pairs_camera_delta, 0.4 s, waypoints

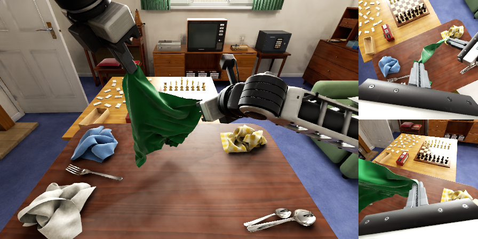R 73 -39 467, -30 -1 95, 88 -38 27, 2. L -106 -113 343, 18 41 90, 81 46 -37, 2. Base. Head 0 37. Camera 1284, 0 -80 -60

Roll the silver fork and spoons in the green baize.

R: position x=+30 y=-39 z=-11 rotation rx=-11.9 ry=+2.5 rz=-11.0 grip=+1 | L: position x=-12 y=+7 z=+45 rotation rx=-1.7 ry=-0.8 rz=-1.5 grip=+3 | base forward=+0 left=+0 turn_left=+0.0 | head pan=+0.0 tilt=+0.1
